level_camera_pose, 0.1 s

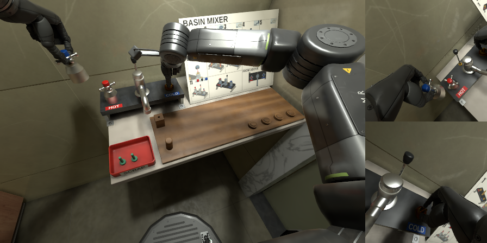R -50 351 487, -1 100 6, -16 -6 98, 8, tips 15 31 124, 15 62 125, 6 44 69, -10 40 63, -22 40 57. L -308 202 384, 0 100 0, 8 0 -100, 8, tips 19 -29 124, 18 -61 126, 7 -45 63, -10 -43 56, -22 -42 51. Base. Head -11 46. Camera 1327, 1 78 63, 100 -2 0
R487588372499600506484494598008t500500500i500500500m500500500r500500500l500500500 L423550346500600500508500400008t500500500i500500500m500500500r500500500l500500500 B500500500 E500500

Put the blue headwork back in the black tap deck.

R488583372499600506484494598008m500500501r500500502l500500501 L423550346500600500508500400000t502479493i501521491r500501500
